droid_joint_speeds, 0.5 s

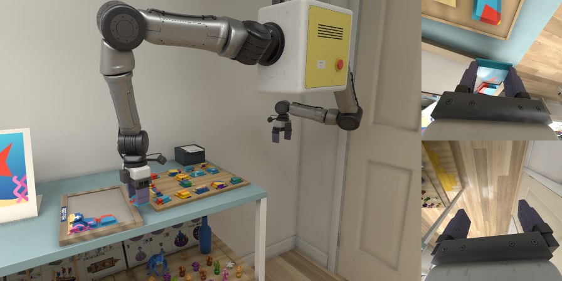R joints -8 38 -7 118 37 -100 22, 338 -356 939, 0 0 -100, 0 -100 0, 94. L joints -48 103 -23 109 62 -21 -49, 207 553 924, 0 0 -100, -100 3 0, 53. Torso joints 521. Base. Camera -565 892 1287, 75 -62 -23, -64 -77 -2

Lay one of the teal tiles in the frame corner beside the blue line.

[0.00, 0.00, 0.00, 0.00, 0.00, 0.00, 0.00, 0.00, -0.34, 0.16, 0.03, -0.28, 0.90, 0.39, -1.12, 0.48, 0.000, 0.000, 0.000, 0.000]
